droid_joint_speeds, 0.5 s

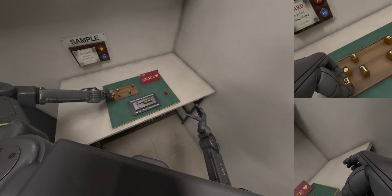R joints -17 17 -4 102 -49 9 147, 485 -190 74, 61 78 -10, 79 -61 7, 81, tips 13 -10 103, 18 89 104, 3 90 105, -11 90 102, -24 88 86. L joints 82 74 -122 111 17 -43 125, 479 366 50, 20 -26 -94, -79 -61 0, 9, tips 12 -23 105, 13 -53 106, 6 -37 57, -8 -34 51, -18 -34 46. Torso joints 763. Base. Camera 123 19 624, 57 14 -81, 23 -97 0

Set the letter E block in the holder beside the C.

[0.00, 0.00, 0.00, 0.00, 0.00, 0.00, 0.00, 0.00, 0.000, 0.000, 0.000, 0.000, 0.000, 0.000, 0.000, 0.000, 0.000, 0.000, 0.000, 0.000, 0.000, 0.000, 0.000, 0.01, -0.46, 0.07, 0.30, 0.05, -0.63, 0.32, 1.00, 0.000, 0.000, 0.000, 0.000, 0.000, 0.000, 0.000, -0.002, -0.006, 0.000, -0.002, -0.006, -0.002, -0.001, -0.007, -0.001, 0.000, 0.000, 0.000]
